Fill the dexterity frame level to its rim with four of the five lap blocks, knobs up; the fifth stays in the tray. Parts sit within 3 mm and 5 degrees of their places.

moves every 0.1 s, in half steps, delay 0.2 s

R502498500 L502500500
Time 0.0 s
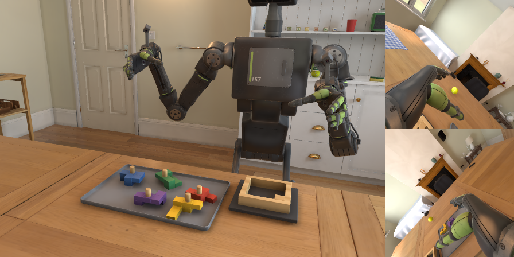C517 R458528527552520417414514450096t515488623i521606624m504606625r487607622l472604602e485585595 L576543436414517451451502587096t515512623i521394624m504394625r487393622l472396602e641595514

hold
Ri501500500r500489501l500498501
R502498498i502500500m501500500r500458494l502476507 L502498498
Ri502500500m502500500r502437467l506446496
Rm502500500r503449447l507439468
Rr502476457l505461455
Rl501489465
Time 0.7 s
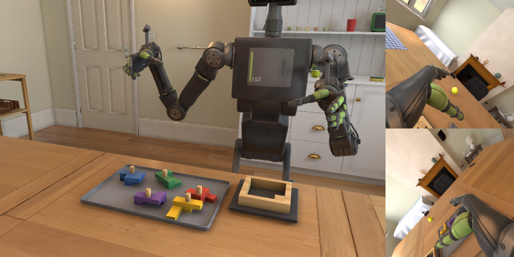C517 R458528527552519417415514450096t515488623i523605624m505606625r488563614l474577609e485585595 L576542436414517451451502587096t515512623i521394624m504394625r487393622l472396602e641595514

Rr500500496l500501484
Rr500500498l500501494
R502492500r500501495l501500497 L502494500
R502480500e500482500 L502480500e500482500
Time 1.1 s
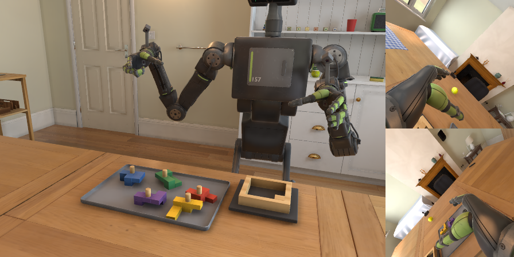C517 R458528527552519417414514450096t515488623i523606624m506606625r490539571l478539563e485585595 L576542436414517451451502587096t515512623i521394624m504394625r487393622l472396602e641595514

R502464498e502464500 L502464500e500464500
R502450498e498452500 L502450498e498454498
R504446498e492450500 L502448498e496454492
R502450500e494454500 L502452498e498456494
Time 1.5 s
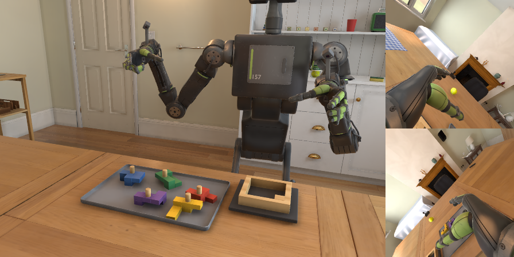C517 R458524527552519417415514450096t515488623i523606624m506606625r490540566l479539560e484581595 L576538436414517451451502587096t515512623i521394624m504394625r487393622l472396602e641591513

R502458500e500460500 L502460500e500460502
R502466500e508466500 L502468500e502462510
R502480500e514478499 L502480500e505472512
hold
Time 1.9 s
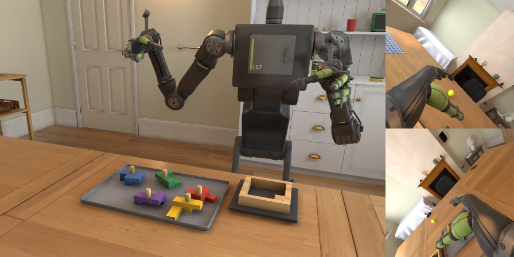C517 R458514527552520417415514450096t515488623i523606624m506606625r490540566l479539560e483571595 L576528436414517451451502587096t515512623i521394624m504394625r487393622l472396602e641581512

hold
hold
hold
hold
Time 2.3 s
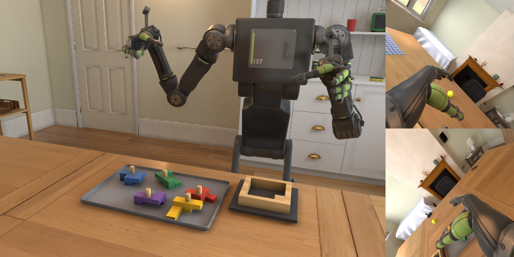C517 R458512527552520417415514450096t515488623i523606624m506606625r490540566l479539560e485568595 L576526436414517451451502587096t515512623i521394624m504394625r487393622l472396602e642578514

R506496498
R510492492496496496500
R513484483489492488500e498502494
R519474475483488481500e498502494
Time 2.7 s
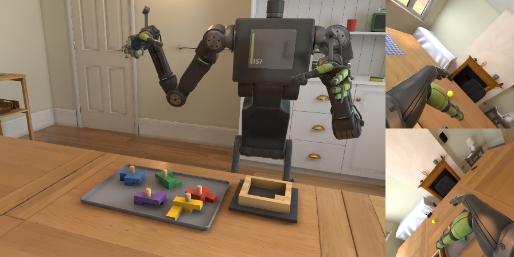C517 R458512527552519417415514450096t515488623i523606624m506606625r490540566l479539560e485568595 L576526436414517451451502587096t515512623i521394624m504394625r487393622l472396602e641578514

R527464469479484473500e498502492
R534454464472478465500e499502488
R538446462468472455500e499504486
R538438464467468443500e499506482
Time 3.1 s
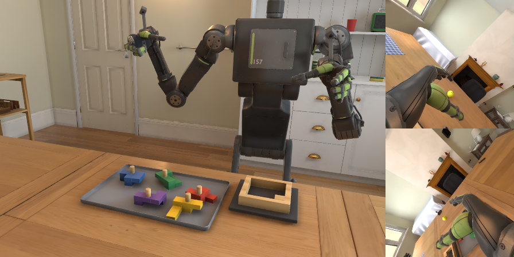C517 R462506522560503420422519441096t515488623i523606624m506606625r490540566l479539560e484568593 L576526436414517451451502587096t515512623i521394624m504394625r487393622l472396602e641578514

R535432468467464431500e497506480
R527430471466458421500e499506478
R513432473470452411500e499506476
R499436472475446401500e499506474
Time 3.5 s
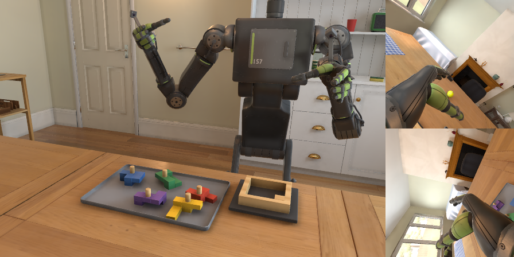C517 R470492515569458441448529420096t515488623i523606624m506606625r490540566l479539560e483569590 L576526436414517451451502587096t515512623i521394624m504394625r487393622l472396602e641578514

R482448467481440393500e499506472
R466466458487436386500e501506472
R453488442494434380500e501506474
R448516422502432376500e501506474
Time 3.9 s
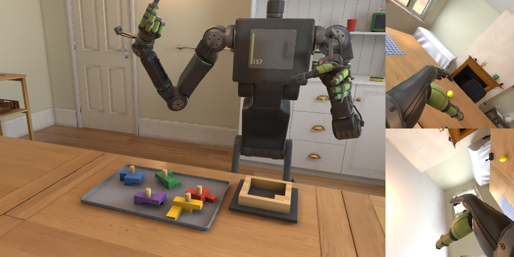C517 R468477510536410476507528404096t515488623i523606624m506606625r490540566l479539560e483570584 L576526436414517451451502587096t515512623i521394624m504394625r487393622l472396602e641578514

R454546404508430373500e501506474
R467574389514430375500
R486600378522432377500
R512622375529438381500
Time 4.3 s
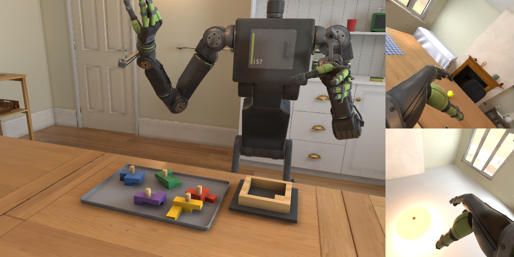C517 R454480494459412475564492424096t515488623i523606624m506606625r490540566l479539560e483572578 L576526436414517451451502587096t515512623i521394624m504394625r487393622l472396602e641578514

R537638380533444386500
R559646395537452392500
R574644414542458402500e495498484
R583638434544466414500e491494486
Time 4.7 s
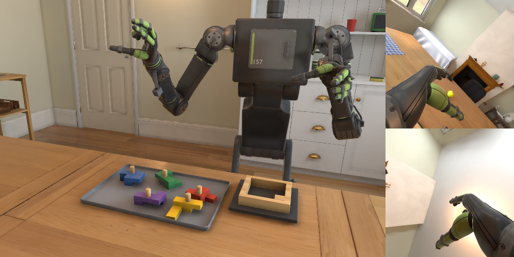C517 R454508466427477436563441449096t515488623i523606624m506606625r490540566l479539560e484573572 L576526436414517451451502587096t515512623i521394624m504394625r487393622l472396602e641578514

R582628454543474424500e491494486
R579614472541482434500e493496488
R571600487540486446500e493496488
R562582497534490456500e494496490
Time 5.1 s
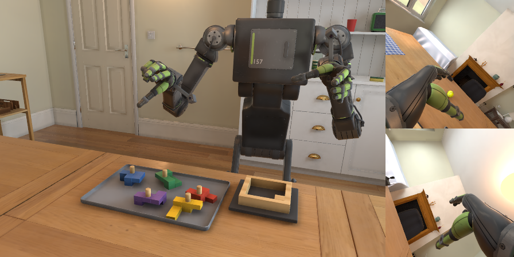C517 R472541450452542423531426441096t515488623i523606624m506606625r490540566l479539560e484573568 L576526436414517451451502587096t515512623i521394624m504394625r487393622l472396602e641578514

R552564504528494465500e496498492
R540546504523496475500e498498492 L502498502
R528530505515496483500e498498494
R516514503508498492500e498498498
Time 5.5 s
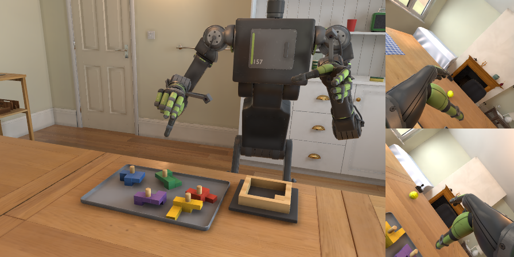C517 R486561448478573435511436424096t515488623i523606624m506606625r490540566l479539560e483572566 L576526436414517451451502587096t515512623i521394624m504394625r487393622l472396602e641578514

R506504504
hold
hold
R502496500500500500500
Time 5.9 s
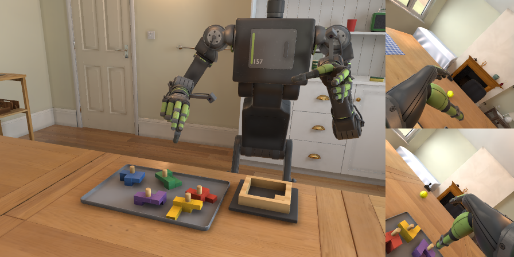C517 R490566449484579440507441420096t515488623i523606624m506606625r490540566l479539560e483572566 L576526436414517451451502587096t515512623i521394624m504394625r487393622l472396602e641578514

hold
R502498500502500500500t500508501i500489501m500492500 L502494502
R504502500504500498500t500512501i500485501m500488500 L502486504
R506508498508500498500t500513501i501487500m500488500 L500472504
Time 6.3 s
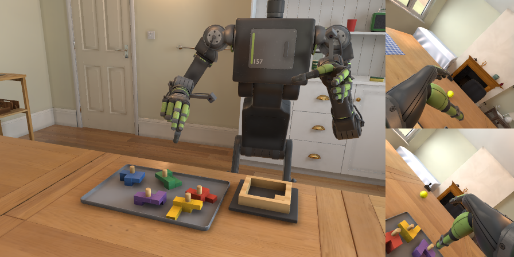C517 R490566449485579441507441420096t515488623i523605624m506606625r490540566l479539560e483572566 L576526436414517451451502587096t515512623i521394624m504394625r487393622l472396602e641578514

R510518494516500495500t500512500i501489500m500488500 L500452502
R514524489522500495500t500513500i500488500m500488500 L502432500
R517530487528500493500t500513500i500487500m500488500 L502418502e478458419
R519536485530500491500t500512500i500488500m500488500 L502412502e492442406
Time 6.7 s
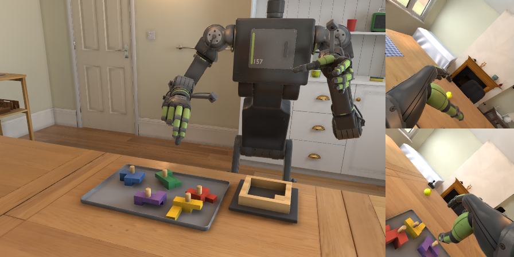C517 R491569448487584448506448415069t515504624i524587625m506590625r490540566l479539560e483572563 L576518436414517451451502587096t515512623i521394624m504394625r487393622l472396602e639576509

R519536485532500491500t500511500i500488500m500488500 L502416502e494438414
R519534485532500493500t500509500i500495500m500488500 L502430502e487446435
R519534485532498493500t500508500i500495500m500495500 L502452504e486462459
R517536485530498491500t500503500m500495500 L502470504e489478478
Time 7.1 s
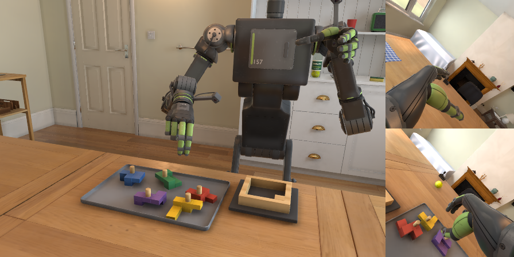C517 R496578445493595468503468405039t515519624i524571625m506575625r490540566l479539560e483571553 L576501436414517451451502587096t515512623i521394624m504394625r487393622l472396602e636565491

R517530487526500493500t500503500 L502484502
R516524489522500495500t500503499i500498499m500496499l500500499
R512516493516500495500t500502500i499500500m500499500
R506510498510500498500i500501500
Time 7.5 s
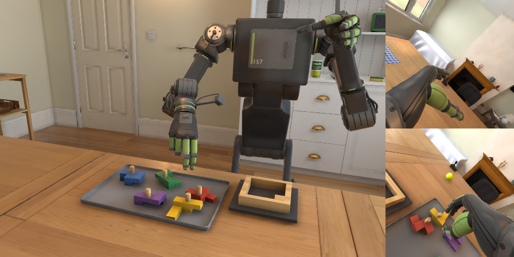C517 R499586443498599489502489401029t515524624i524568625m506568625r490540566l479539560e485568542 L576496436414517451451502587096t515512623i521394624m504394625r487393622l472396602e633560485

hold
hold
hold
hold
hold
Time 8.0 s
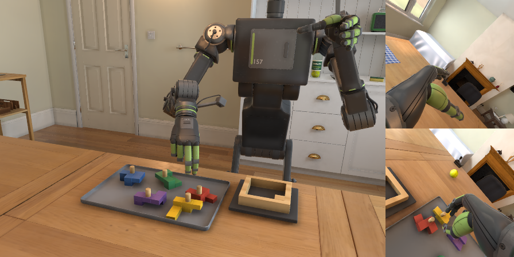C517 R500588442500600495502495400027t515526624i524569625m506568625r490540566l479539559e486567538 L576496436414517451451502587096t515512623i521394624m504394625r487393622l472396602e633560485

L502496504
R502496502
hold
L502498502
hold
R502500502
R510512502
R520526503
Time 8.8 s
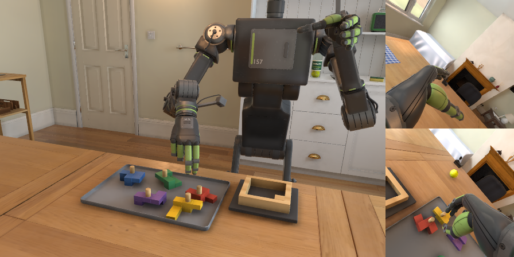C517 R501588442500600495502495400027t515526624i524569625m506568625r490540566l479539559e486567538 L576496436414517451451502587096t515512623i521394624m504394625r487393622l472396602e633560485

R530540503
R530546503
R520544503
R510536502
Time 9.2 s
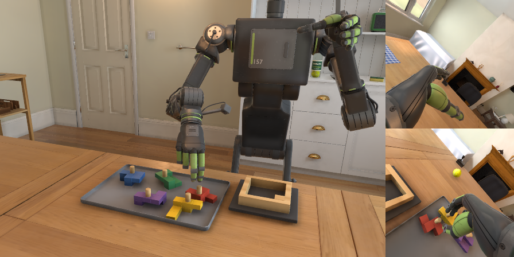C517 R505595442500600495502495400027t515526624i524569625m506568625r490540566l479539559e489569540 L576496436414517451451502587096t515512623i521394624m504394625r487393622l472396602e633560485

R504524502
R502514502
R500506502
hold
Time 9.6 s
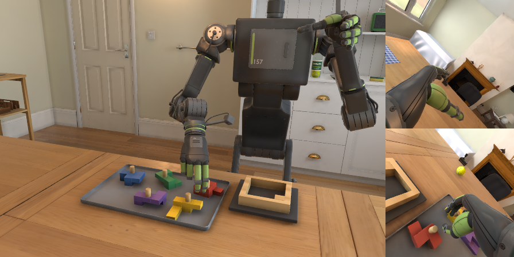C517 R507602442500600495502495400027t515526624i524569625m506568625r490540566l479539559e491572541 L576496436414517451451502587096t515512623i521394624m504394625r487393622l472396602e633560485

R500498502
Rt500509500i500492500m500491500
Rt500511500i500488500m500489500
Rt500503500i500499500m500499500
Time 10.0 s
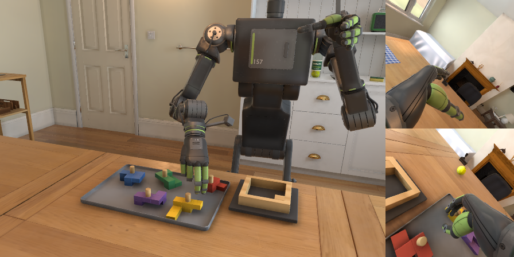C517 R507603442500600495502495400027t515526624i524568625m506568625r490540566l479539559e492572542 L576496436414517451451502587096t515512623i521394624m504394625r487393622l472396602e633560485

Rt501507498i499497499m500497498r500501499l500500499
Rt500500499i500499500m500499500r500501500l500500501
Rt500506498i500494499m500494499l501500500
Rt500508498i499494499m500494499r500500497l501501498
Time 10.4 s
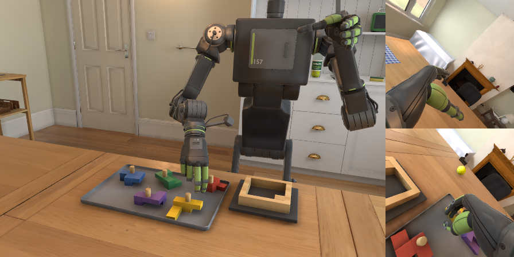C517 R507603442500600495502495400011t515535624i523561625m506560625r490540565l478539559e492572542 L576496436414517451451502587096t515512623i521394624m504394625r487393622l472396602e633560485

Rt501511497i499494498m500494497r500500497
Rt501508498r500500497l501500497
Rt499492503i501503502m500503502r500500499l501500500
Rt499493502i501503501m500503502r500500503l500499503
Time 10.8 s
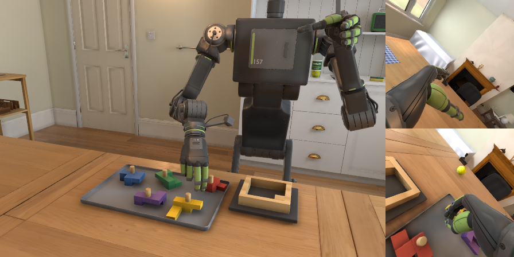C517 R507603442500600495502495400000t516544621i523555624m506553623r490541563l479540557e492572542 L576496436414517451451502587096t515512623i521394624m504394625r487393622l472396602e633560485

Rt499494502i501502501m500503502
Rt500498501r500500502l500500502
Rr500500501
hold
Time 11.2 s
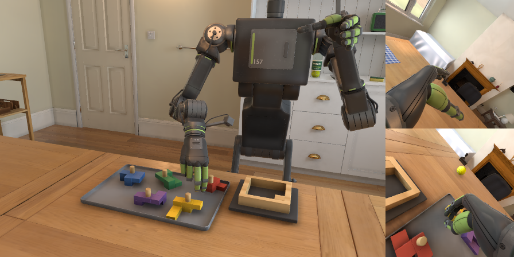C517 R507603442500600495502495400005t515537624i524557625m506557625r490541566l479539559e492572542 L576496436414517451451502587096t515512623i521394624m504394625r487393622l472396602e633560485

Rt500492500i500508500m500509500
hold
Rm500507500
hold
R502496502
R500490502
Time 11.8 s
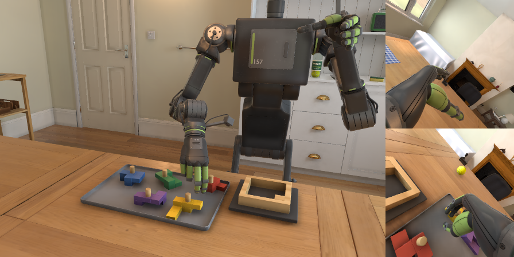C517 R507603442500600495502495400020t515529624i524565625m506565625r490540566l479539559e492572542 L576496436414517451451502587096t515512623i521394624m504394625r487393622l472396602e633560485

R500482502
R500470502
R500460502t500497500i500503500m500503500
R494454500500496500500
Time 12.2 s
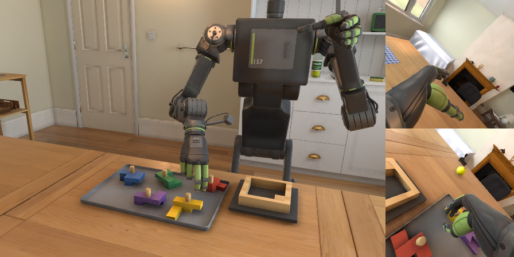C517 R507601442500600495502495400021t515529624i524565625m506565625r490540566l479539559e491571541 L576496436414517451451502587096t515512623i521394624m504394625r487393622l472396602e633560485

R486458499500494500500t500497500
R478468499500490500500
R476480499500488500500
R478490499500490500500
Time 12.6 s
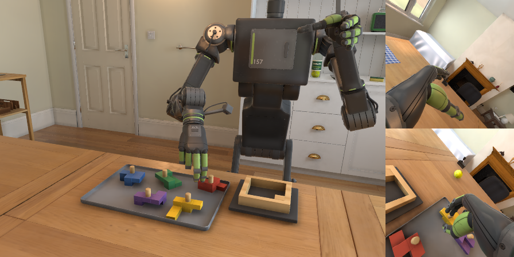C517 R505593442500600495504495400027t515526624i524568625m506568625r490540566l479539559e489569539 L576496436414517451451502587096t515512623i521394624m504394625r487393622l472396602e633560485

R486496499500492500500
R492496500
hold
hold
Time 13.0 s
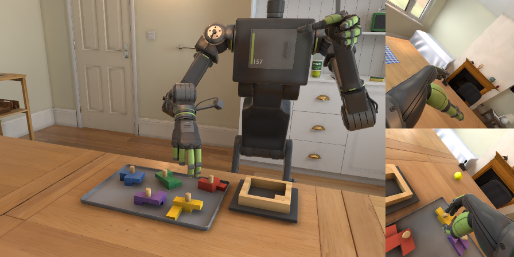C517 R501590441501600495512495401028t515526624i524568625m506568625r490540566l479539559e485567539 L576496436414517451451502587096t515512623i521394624m504394625r487393622l472396602e633560485

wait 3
R504500502
hold
R502498502
hold
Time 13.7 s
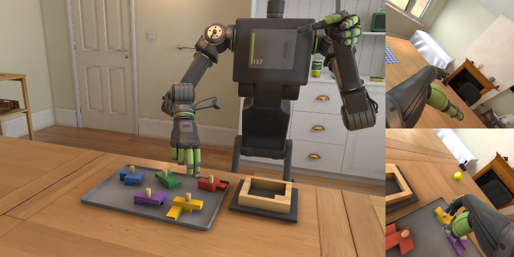C517 R501590441501600495512495401028t515526624i524568625m506568625r490540566l479539559e485567539 L576496436414517451451502587096t515512623i521394624m504394625r487393622l472396602e633560485

hold
R502492504
R502488506
R509484516500498500500
R515484529500496500500
R526490545500496500500
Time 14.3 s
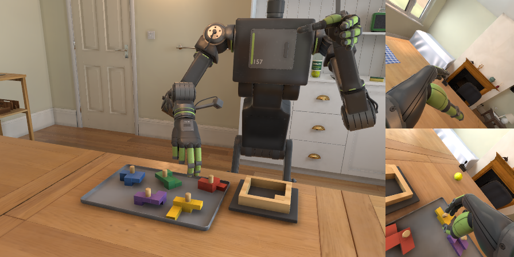C517 R501589442501600495512495401028t515526624i524568625m506568625r490540566l479539559e485566539 L576496436414517451451502587096t515512623i521394624m504394625r487393622l472396602e633560485

R531498557500494500500
R531506557500494500500
R526510547500494498500
R520510533
